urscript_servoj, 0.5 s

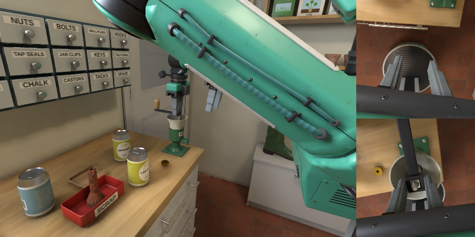R joints 109 35 -97 103 -76 90 -108, 565 -130 182, 2 0 -100, -9 -100 0, 27. L joints 123 16 -91 117 -67 84 -89, 395 -30 251, 16 -2 -99, -16 -99 0, 42. Torso joints 576. Camera 257 563 412, 38 -87 -33, -91 -41 3
servoj([1.8959, 0.6081, -1.6866, 1.7897, -1.3210, 1.5716, -1.8874]) # right
rq_move(191) # right
servoj([2.1460, 0.2808, -1.5817, 2.0410, -1.1728, 1.4646, -1.5579]) # left
rq_move(158) # left
set_torso([0.576])

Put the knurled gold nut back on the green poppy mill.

servoj([1.8971, 0.6060, -1.6839, 1.7851, -1.3186, 1.5749, -1.8891]) # right
rq_move(147) # right
